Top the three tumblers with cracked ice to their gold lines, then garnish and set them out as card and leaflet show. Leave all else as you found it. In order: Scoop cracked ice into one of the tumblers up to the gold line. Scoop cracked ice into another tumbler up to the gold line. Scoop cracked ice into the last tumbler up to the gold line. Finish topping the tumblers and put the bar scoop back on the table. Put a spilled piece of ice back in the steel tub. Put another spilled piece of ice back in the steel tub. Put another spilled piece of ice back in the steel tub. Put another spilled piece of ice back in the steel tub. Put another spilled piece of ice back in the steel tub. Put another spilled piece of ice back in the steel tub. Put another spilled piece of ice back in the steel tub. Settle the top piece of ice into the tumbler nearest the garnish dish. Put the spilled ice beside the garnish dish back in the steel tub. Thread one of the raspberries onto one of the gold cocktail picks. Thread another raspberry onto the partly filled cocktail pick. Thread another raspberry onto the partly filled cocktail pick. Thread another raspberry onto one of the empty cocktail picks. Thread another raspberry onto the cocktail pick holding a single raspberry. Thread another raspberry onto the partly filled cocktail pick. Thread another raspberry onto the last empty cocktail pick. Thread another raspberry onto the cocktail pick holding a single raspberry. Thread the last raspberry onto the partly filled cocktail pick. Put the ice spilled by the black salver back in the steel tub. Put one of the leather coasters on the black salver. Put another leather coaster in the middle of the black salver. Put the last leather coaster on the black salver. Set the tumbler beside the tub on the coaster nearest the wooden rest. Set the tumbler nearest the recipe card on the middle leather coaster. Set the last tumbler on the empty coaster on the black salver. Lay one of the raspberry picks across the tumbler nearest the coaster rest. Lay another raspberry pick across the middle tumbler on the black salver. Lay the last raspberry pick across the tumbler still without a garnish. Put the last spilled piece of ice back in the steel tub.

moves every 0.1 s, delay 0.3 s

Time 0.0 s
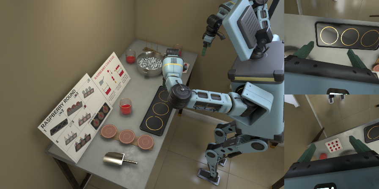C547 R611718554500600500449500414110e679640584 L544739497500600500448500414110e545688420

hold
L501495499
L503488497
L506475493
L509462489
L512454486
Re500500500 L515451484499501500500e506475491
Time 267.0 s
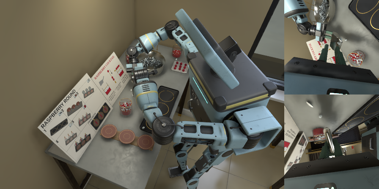C547 R491749505511555418599499513015e552685567 L495716483491569571509572431022e523685370

hold
hold
hold
hold
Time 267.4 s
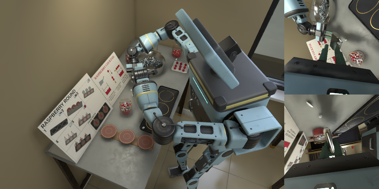C547 R491749505511555418599499513015e552685567 L495716483491569571509572431022e523685370

hold
hold
hold
hold
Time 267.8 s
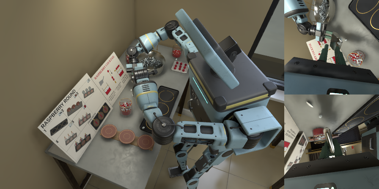C547 R491749505511555418599499513015e552685567 L495716483491569571509572431022e523685370

hold
hold
hold
hold
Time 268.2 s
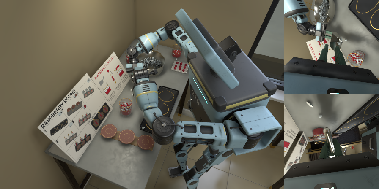C547 R491749505511555418599499513015e552685567 L495716483491569571509572431022e523685370

hold
hold
hold
hold
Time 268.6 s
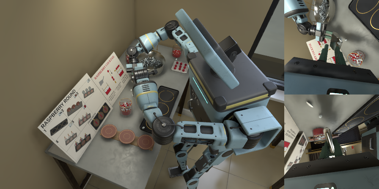C547 R491749505511555418599499513015e552685567 L495716483491569571509572431022e523685370

hold
hold
hold
hold
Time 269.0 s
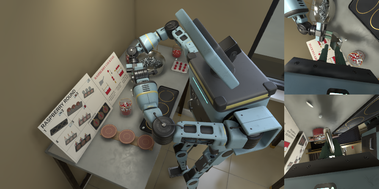C547 R491749505511555418599499513015e552685567 L495716483491569571509572431022e523685370

hold
hold
hold
hold
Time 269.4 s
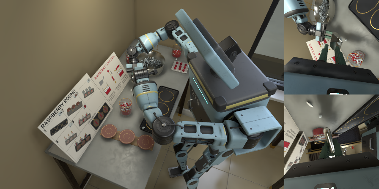C547 R491749505511555418599499513015e552685567 L495716483491569571509572431022e523685370

hold
hold
hold
hold
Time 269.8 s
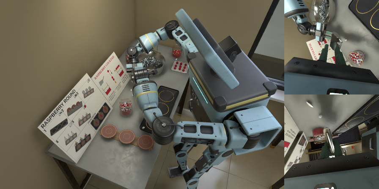C547 R491749505511555418599499513015e552685567 L495716483491569571509572431022e523685370

L502503498500497497504
L504506496501494494507
L505510494501491491500
L507512493501489489500
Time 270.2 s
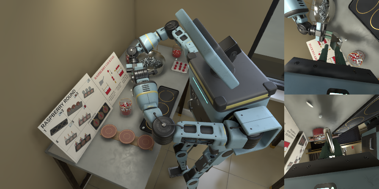C547 R491749505511555418599499513015e552685567 L495716483491570571510572431023e523685370

L507513495502489489500
L505514498502490490500
L503515504501494493500
L500515511500497497500
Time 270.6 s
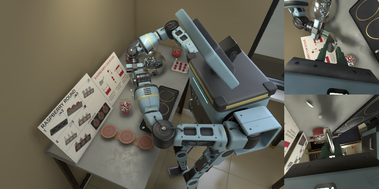C547 R491749505511555418599499513015e552685567 L497720480491570571530570435029e523687367

L499514515
L498514515
L499512512
L499508508
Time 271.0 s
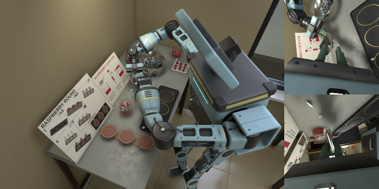C547 R491749505511555418599499513015e552685567 L498727483491569571541568439029e523692368

L499504504
Le500497501
hold
hold
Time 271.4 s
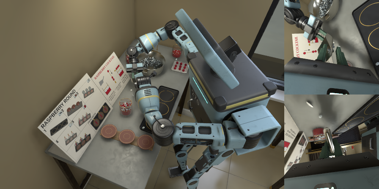C547 R491749505511555418599499513015e552685567 L498731488491570571541568439029e524694374

hold
L500500500500500500496
hold
L500500500500500500496
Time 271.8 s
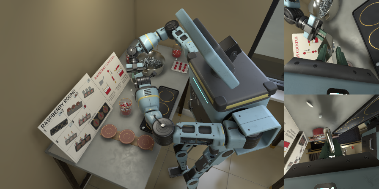C547 R491749505511555418599499513015e552685567 L498731488491569571541568439029e524694374

hold
L500500500500500500496
hold
L500500500500500500496
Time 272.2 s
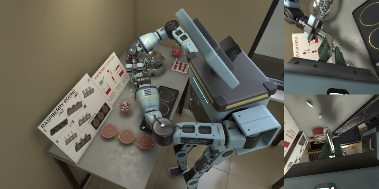C547 R491749505511555418599499513015e552685567 L497731488490569571541568439021e524694374

hold
L500500500500500500496
hold
hold
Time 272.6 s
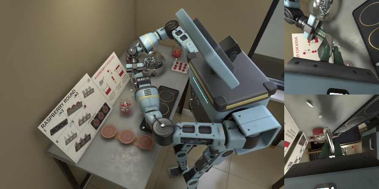C547 R491749505511555417599499513015e552685567 L497731488491569571541568439014e524694374

hold
hold
hold
L500500500500500500503
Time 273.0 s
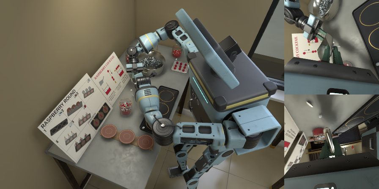C547 R491749505511555417599499513015e552685567 L497731488491569571541568439011e524694374

hold
L500500500500500500496
hold
L500500500500500500497
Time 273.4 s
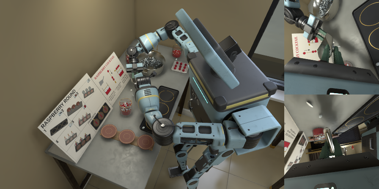C547 R491749505511555417599499513015e552685567 L498731488491570571541568439014e524694374

hold
hold
hold
hold
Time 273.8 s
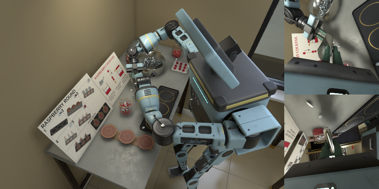C547 R491749505511555417599499513015e552685567 L497732488491570571541568439010e524694374

hold
hold
hold
hold
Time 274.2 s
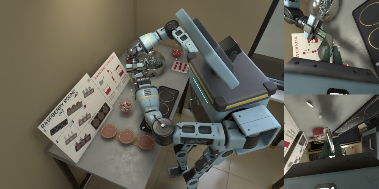C547 R491749505511555417599499513015e552685567 L497732488491570571541568439010e524694374

hold
hold
hold
L501498498
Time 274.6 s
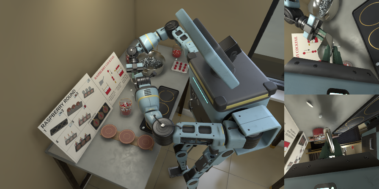C547 R491749505511555417599499513015e552685567 L497732488491570571541568439010e524694374

L501495496
L501492493
L501491491
L501490490
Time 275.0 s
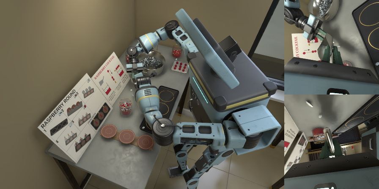C547 R492749505512555417599499513015e552685567 L498731487491570571541568439010e524694374

L501490490
L501490490
L501490492500501501500
L498491496500504504500
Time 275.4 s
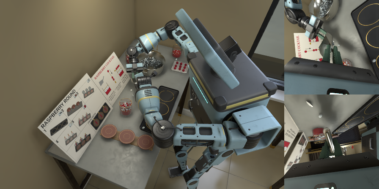C547 R491749505511555417599499513015e552685567 L498727483491570571541568439010e523692370

L496491500499507507500
L495491505499510509500
L494491508499511511500
L493494509498511511500
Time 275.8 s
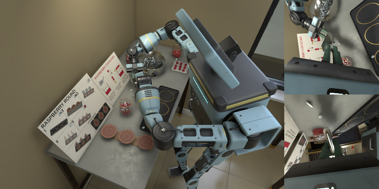C547 R491749505511555418599499513015e552685567 L498723481490569571536569438009e523690367

L494498511499509509500
L495506514500505506500
L497513516
L498513514e502503515
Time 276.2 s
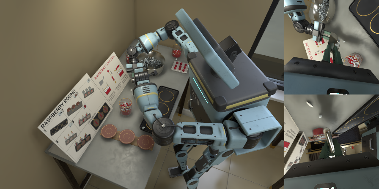C547 R491749505511555418599499513015e552685567 L495720484491570571514572432010e523688371

L499510510
L499505505
hold
hold
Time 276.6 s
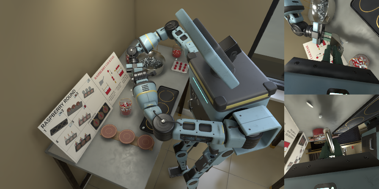C547 R491749505511555418599499513015e552685567 L494725490491569572510572431010e524690378

hold
hold
hold
L500500500500500500513
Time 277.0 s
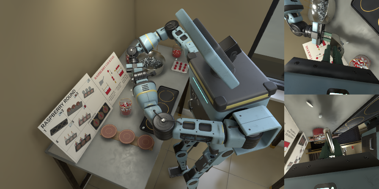C547 R491749505511555418599499513015e552685567 L493725491491569572510572432010e524690379

hold
hold
hold
hold
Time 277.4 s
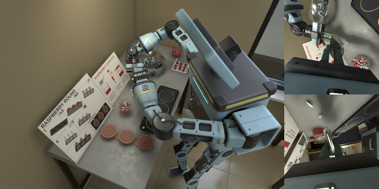C547 R491749505511555418599499513015e552685567 L493726491491569572510572432021e524690379

hold
hold
hold
L500499499
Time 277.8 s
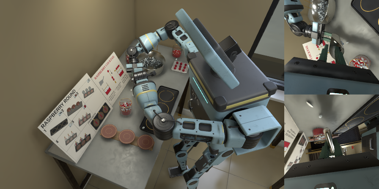C547 R491749505511555418599499513015e552685567 L493726491491569572510572432023e524690379

L501496497
L501492493
L501486488
L502482484
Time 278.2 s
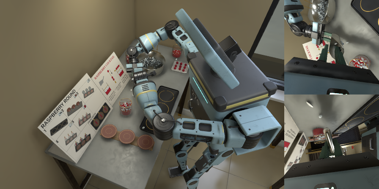C547 R491749505511555418599499513015e552685567 L494725491491569572510572432023e524690379

L502482484
L502485487
L501492493
hold
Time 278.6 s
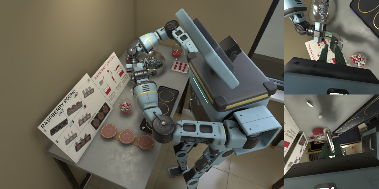C547 R491749505511555417599499513015e552685567 L494720486490569572510572432023e523688374

L500500500
hold
hold
L501505496500500500506
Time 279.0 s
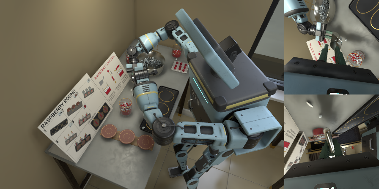C547 R491749505511555418599499513015e552685567 L495716483491569572510572432023e523686370

L501512493500500500508
L501518491
L501520492501500500500e501510489
L499519499e501509497
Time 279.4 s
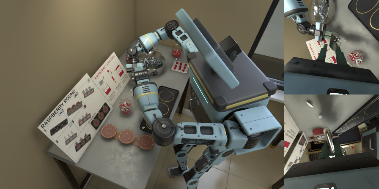C547 R491749505511555418599499513015e552685567 L495717481491569572510572432030e523686369

L499517509e501508508
L498516514
L498514515
L499511512
